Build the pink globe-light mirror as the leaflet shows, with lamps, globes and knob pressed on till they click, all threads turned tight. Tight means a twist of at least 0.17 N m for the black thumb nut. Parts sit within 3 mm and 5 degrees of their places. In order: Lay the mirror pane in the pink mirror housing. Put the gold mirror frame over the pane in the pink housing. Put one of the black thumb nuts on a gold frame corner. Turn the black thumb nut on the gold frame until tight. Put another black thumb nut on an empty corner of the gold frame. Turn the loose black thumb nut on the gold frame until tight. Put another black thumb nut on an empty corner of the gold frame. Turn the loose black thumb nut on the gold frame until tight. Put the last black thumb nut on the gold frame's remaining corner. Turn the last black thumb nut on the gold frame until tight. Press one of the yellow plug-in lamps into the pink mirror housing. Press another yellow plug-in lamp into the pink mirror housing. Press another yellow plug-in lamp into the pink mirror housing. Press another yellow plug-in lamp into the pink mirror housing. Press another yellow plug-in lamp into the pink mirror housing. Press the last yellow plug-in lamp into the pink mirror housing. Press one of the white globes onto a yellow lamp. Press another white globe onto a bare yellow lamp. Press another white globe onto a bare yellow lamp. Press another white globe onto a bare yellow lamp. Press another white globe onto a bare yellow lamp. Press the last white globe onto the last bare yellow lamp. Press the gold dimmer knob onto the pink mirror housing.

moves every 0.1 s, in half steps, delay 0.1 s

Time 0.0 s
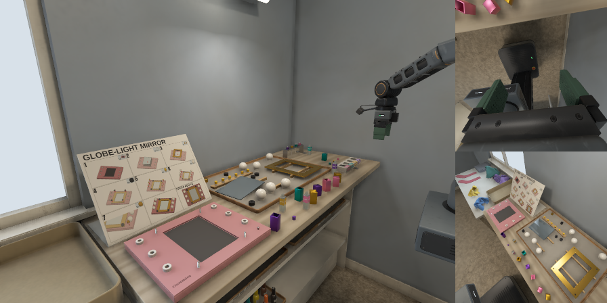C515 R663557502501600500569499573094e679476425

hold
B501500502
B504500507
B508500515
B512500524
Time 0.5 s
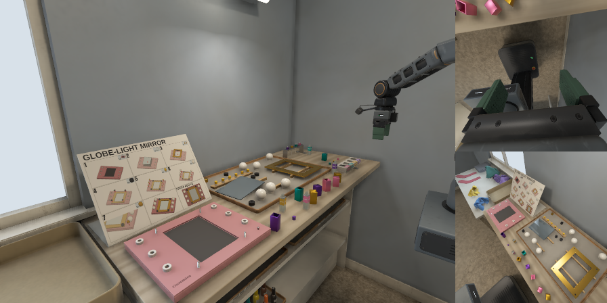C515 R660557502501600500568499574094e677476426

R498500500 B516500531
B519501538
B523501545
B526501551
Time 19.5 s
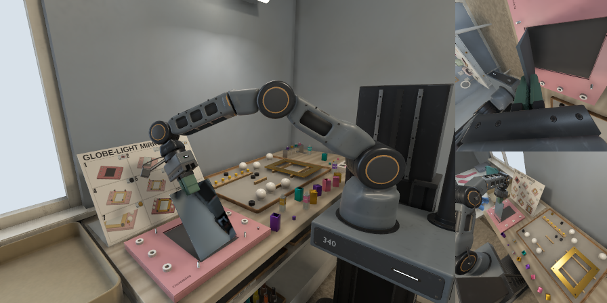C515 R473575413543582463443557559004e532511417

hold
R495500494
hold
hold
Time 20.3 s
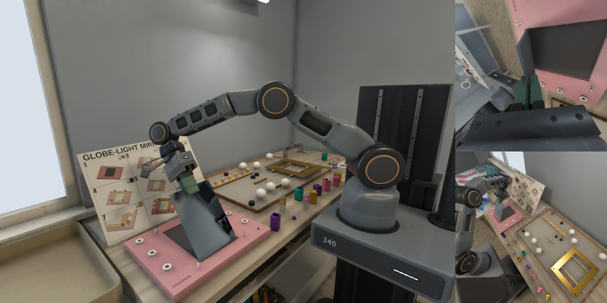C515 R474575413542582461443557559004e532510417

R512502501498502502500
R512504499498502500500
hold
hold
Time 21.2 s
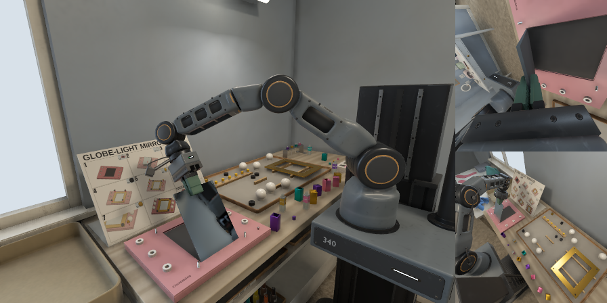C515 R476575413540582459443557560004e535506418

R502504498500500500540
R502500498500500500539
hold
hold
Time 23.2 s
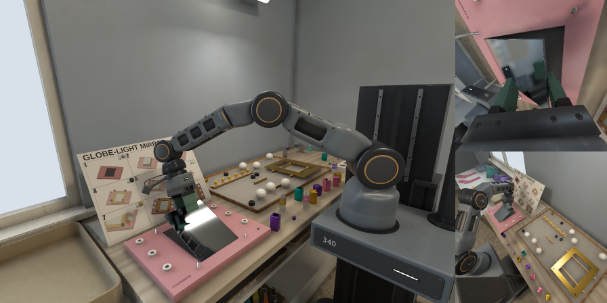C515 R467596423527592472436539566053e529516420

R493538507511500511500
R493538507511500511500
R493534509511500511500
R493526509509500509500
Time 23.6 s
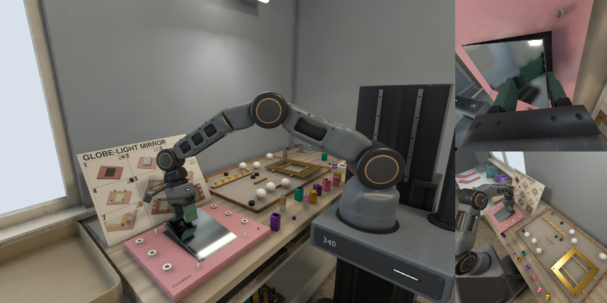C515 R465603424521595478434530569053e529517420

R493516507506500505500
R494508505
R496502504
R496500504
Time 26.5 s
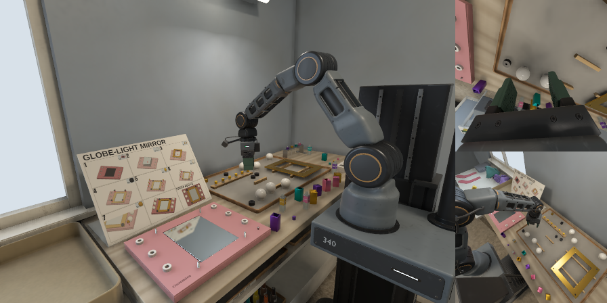C515 R525583495503599490522509597058e568490443

R576500586508534499500
R576500588506534499500
R576500588506534499500
R574500586508536499500
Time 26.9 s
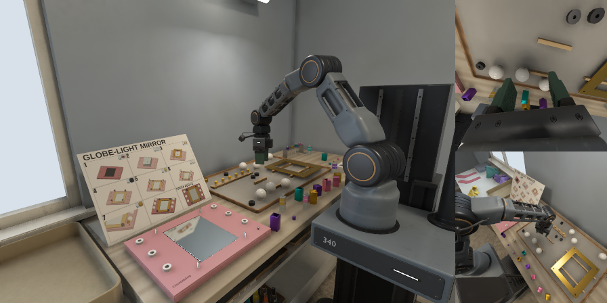C515 R539583511501600493543506590058e573491448

R574500586508534497500
R574504584506532499500
R574508584506530499500
R571518580506524499500
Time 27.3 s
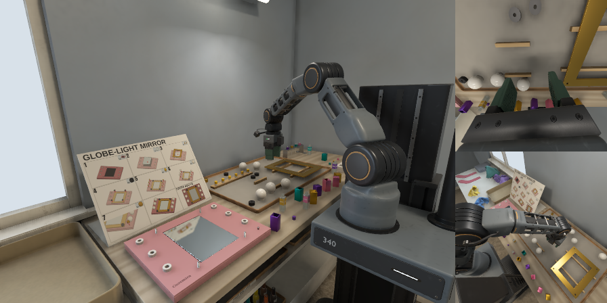C515 R555584529500600497563502578058e578496457

R565526575504518500500
R560536569502510500500
R554542562502506500500
R542538549
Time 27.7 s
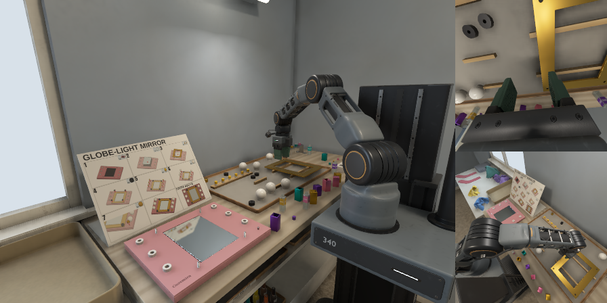C515 R569590544500600499572500570058e584505467

R529530536
R516516519
hold
hold
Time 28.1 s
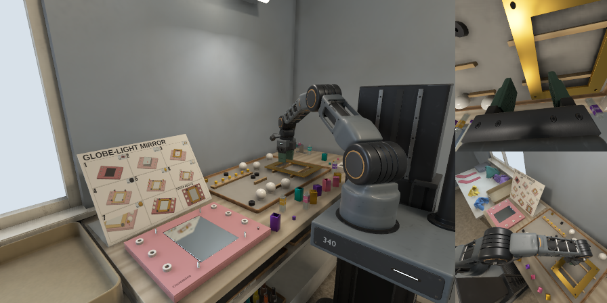C515 R575595550500600500572500569058e586513473

hold
hold
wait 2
R498520500
R498542500
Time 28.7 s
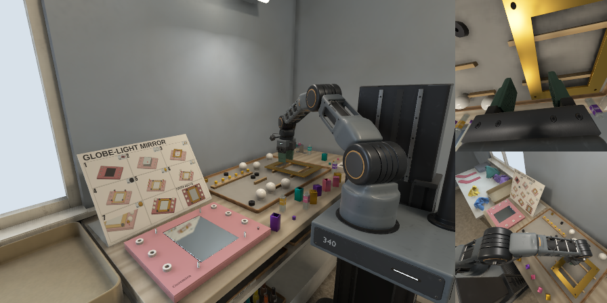C515 R574595550500600500572500569058e586513473

R498554498
R500552498
R500542500
R500534500
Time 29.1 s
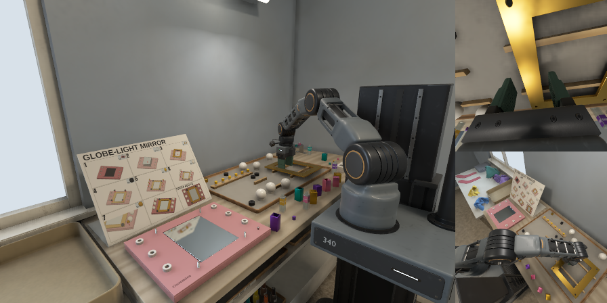C515 R574606550500600500572500569058e586518476

R500518500
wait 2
R500498500500500500460
R500500500500500500460
R500500500500500500460
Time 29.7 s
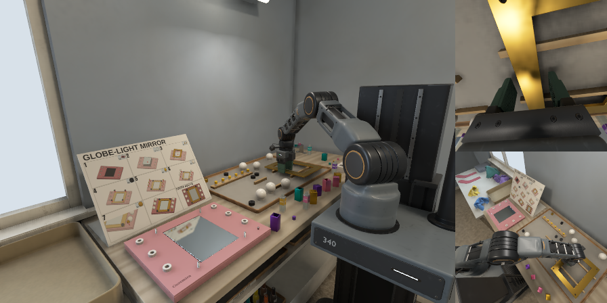C515 R574609550500600500572500569058e585519476

hold
R500498500500500500460
R500498500500500500460
hold
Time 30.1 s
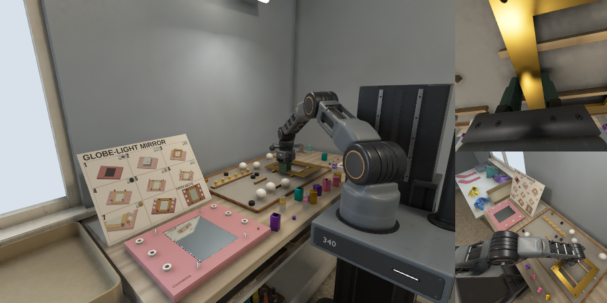C515 R574609550500600500572500569037e585519476

hold
R500496500
R500474500
R500446500
R500416498
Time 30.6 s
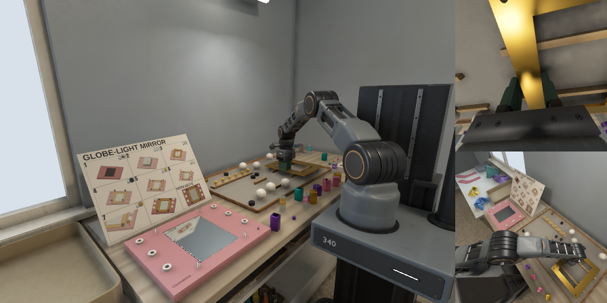C515 R574604550500600500572500569036e586517475

R495398494
R482398477
R468412457
R452444432
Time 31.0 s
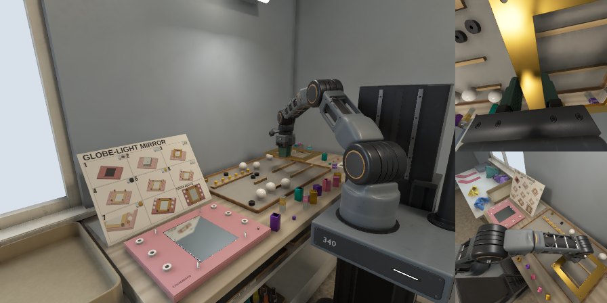C515 R572586547500600500572500569036e586509470

R441472417
R434492409
R432498410
R434500409
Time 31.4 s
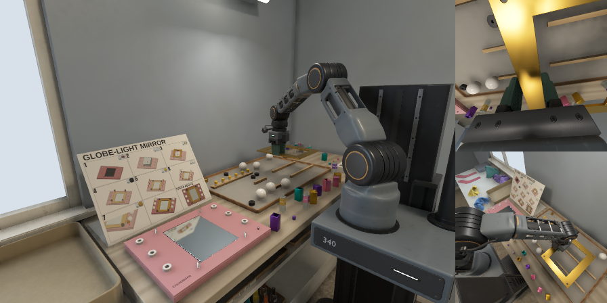C515 R559581530500600500572500569036e582496458

R434500407
R434498407500500498500
R434498407
R432498410
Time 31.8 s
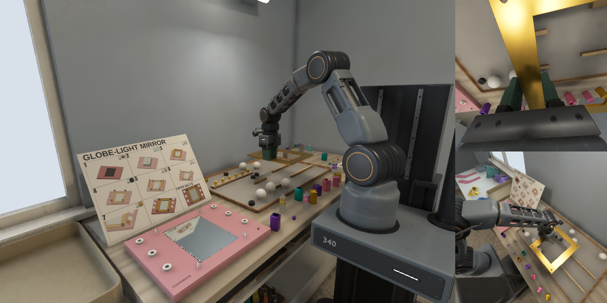C515 R543581509501600500572499569036e577487444

R434500409
R434500409
R434498407
R432498408
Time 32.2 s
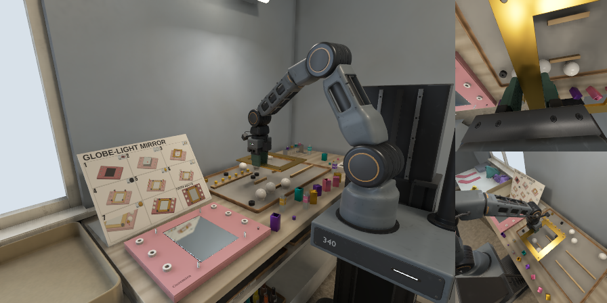C515 R531581492501600500572499569036e574485437

R432498410
R432500410
R434500409
R434498407
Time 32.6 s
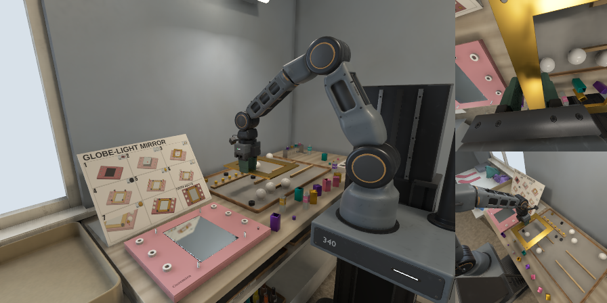C515 R517581473501600500572499569036e571483429

R432498410
R432498410
R432500410
R432498408
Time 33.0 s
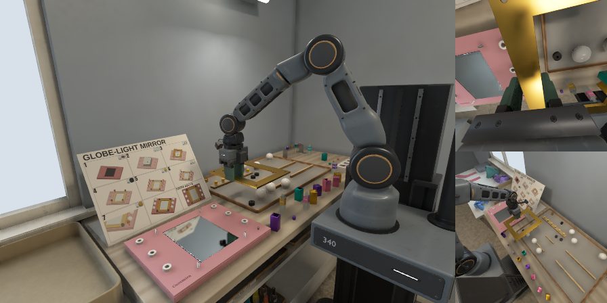C515 R501581452501600500572499569036e564483422

R432500408
R432500410
R432500410
R432500410
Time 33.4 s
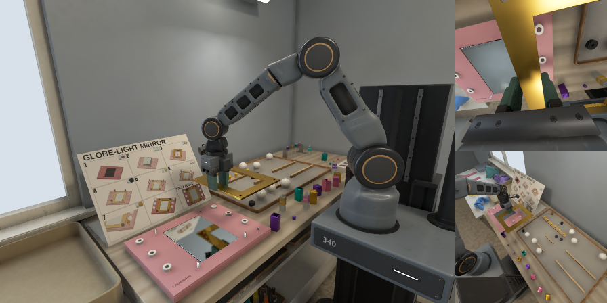C515 R487581433500600500572499569036e557486416

R432502410
R436512413
R439524417
R445540426
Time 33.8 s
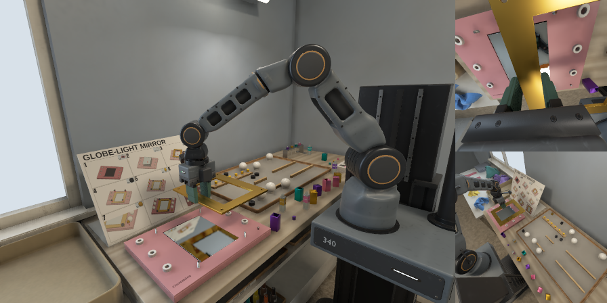C515 R476583417500600500572499569036e550490411

R450552434
R457560444
R462562451
R470554460
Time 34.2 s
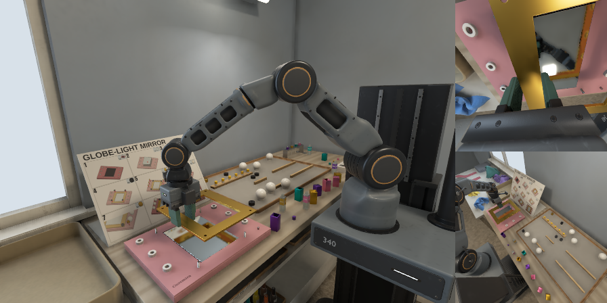C515 R466593404500600500572500569036e540499406

R479540472
R489522487
hold
hold
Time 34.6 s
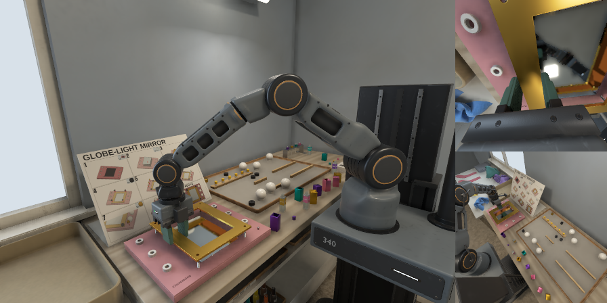C515 R462601399500600500572500569036e534507403

hold
R500498500502500498500
hold
hold
hold
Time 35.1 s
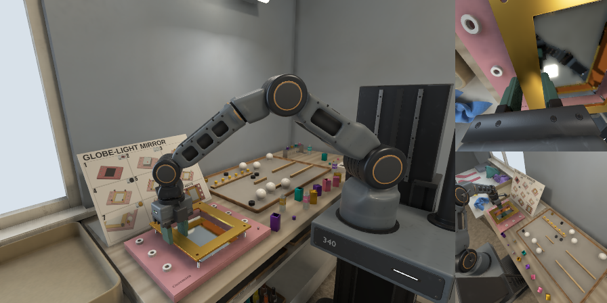C515 R462601399501600500572499569036e534507403

R500506498
R500514498500498498500
R500516498
R500512500
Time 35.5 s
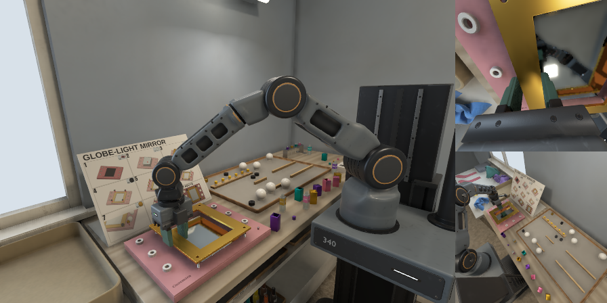C515 R461603398501600500572499570036e533508402

R500508500
R502508500
R502508500
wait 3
R500506500
hold
hold
R500504498
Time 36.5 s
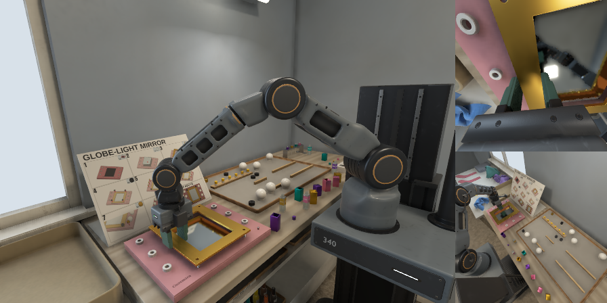C515 R461604399500600501572500570036e532509402

R502504498
hold
R504504498
R506504497
hold
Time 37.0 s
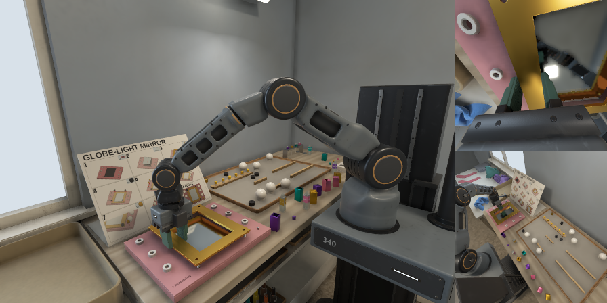C515 R461604398500600501572500570036e532509402

R506504499
R502502502
R500498504
hold
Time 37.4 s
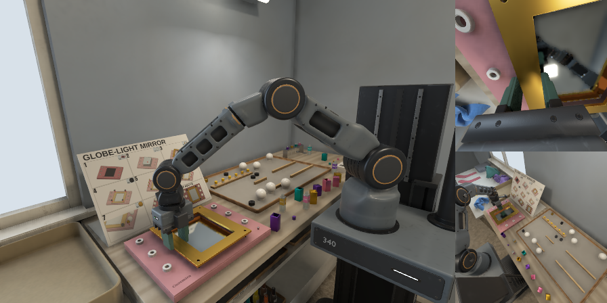C515 R462604398501600500572499570036e532509402

R498498502
R498498502
R496498502
hold
R496500500
R498502500
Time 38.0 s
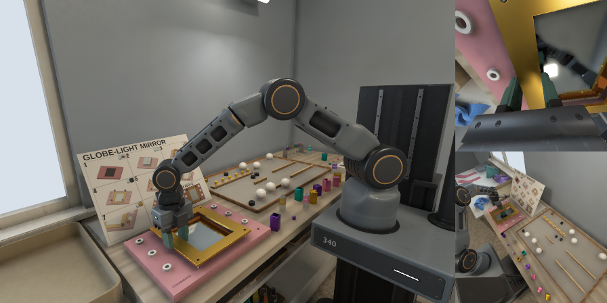C515 R462604398501600500572499570036e532509402

hold
hold
hold
R500506502
R500512502
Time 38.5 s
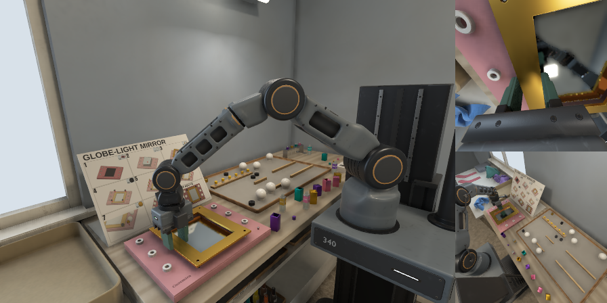C515 R462605398501600500572499570036e532509402

R500516502
R498514500
R498510500
hold
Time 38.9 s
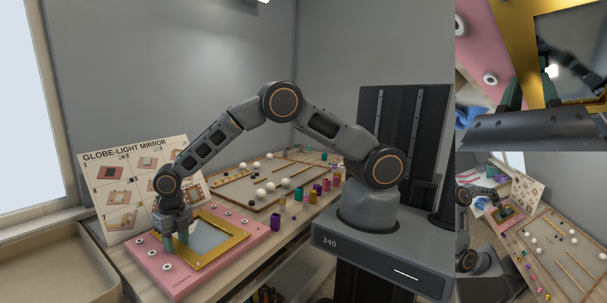C515 R462608398501600500572499570036e531511402

hold
hold
R500502502500500500516
hold
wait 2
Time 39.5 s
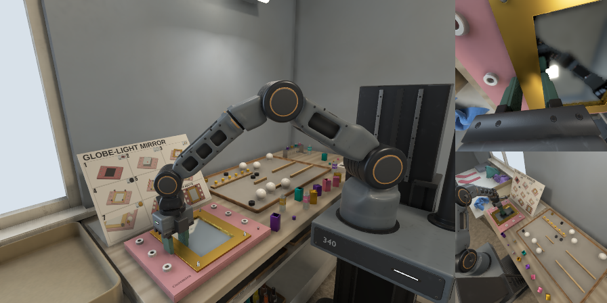C515 R462608398500600500572500570036e531510402

hold
hold
hold
hold
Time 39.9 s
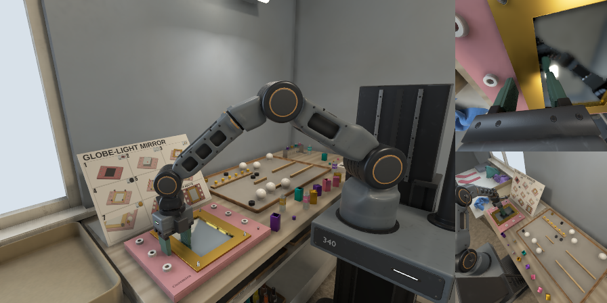C515 R462608399500600500572499570052e531510402

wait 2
R500472500500500500488
R500442500
R503412506500502500500
R507402515500504498500
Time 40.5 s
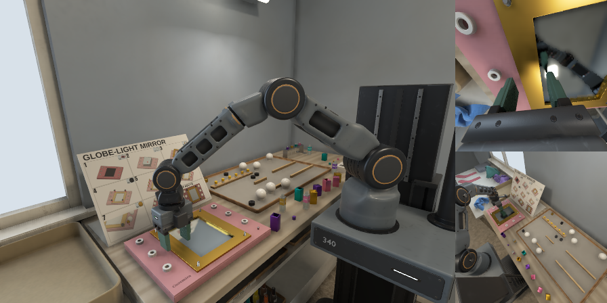C515 R461602399500600500572499570051e533508402

R522410544500512500500
R534434573500522500500
R546466594500530500500
R549488602500532498500
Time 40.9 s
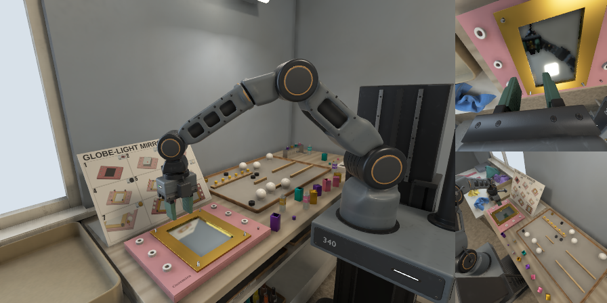C515 R466585407500600500578500563040e541498406

R551500606500532498500
R551500606500532500500
R551500606500532500500
R551500606502532500500
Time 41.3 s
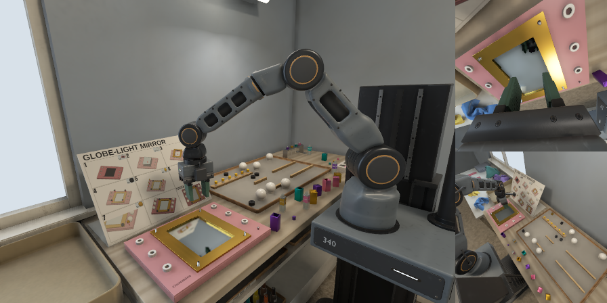C515 R476583428501600499590500544040e549492415

R549502606502532500500
R551500606500532500500
R551500606500534498500
R551500606502534498500
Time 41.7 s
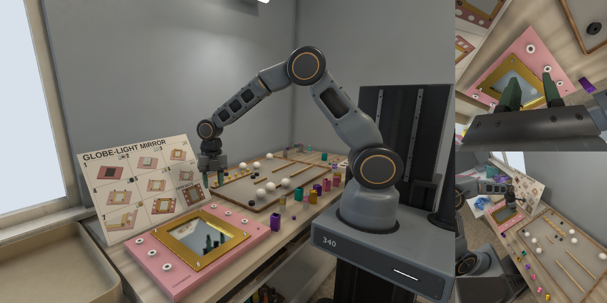C515 R487583450500600499598500522040e554490423

R549500606502532500500
R551500606500532500500
R551500606500532500500
R551500606502532500500
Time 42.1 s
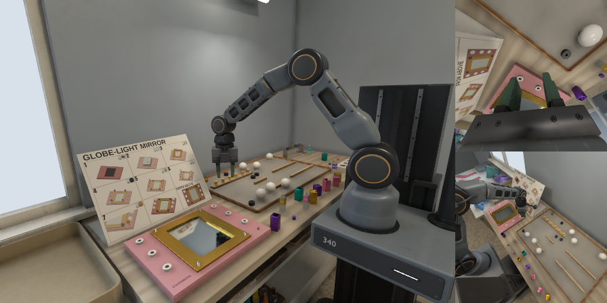C515 R500583475500600499600500495040e559490434

R549500606502532500500
R551500606500532498500
R551500604500532498500
R551500604502532500500
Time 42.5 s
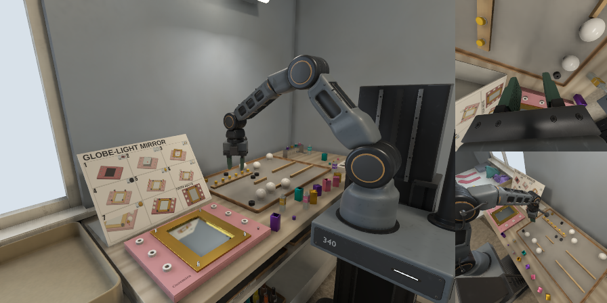C515 R511583497501600499596499472040e562494445

R549506602502530500500
R547516600500526500500
R544530595500520500500
R542542587502514500500
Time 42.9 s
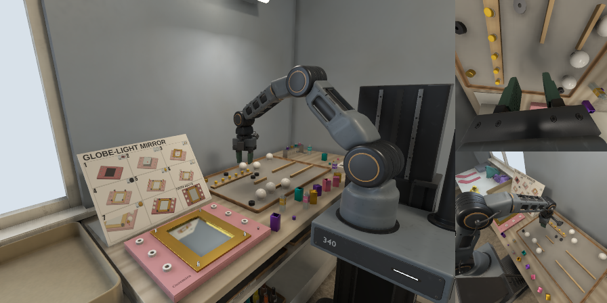C515 R520585516501600499589499454040e564500453

R537552575502508500500
R532558565
R524552550
R517540537
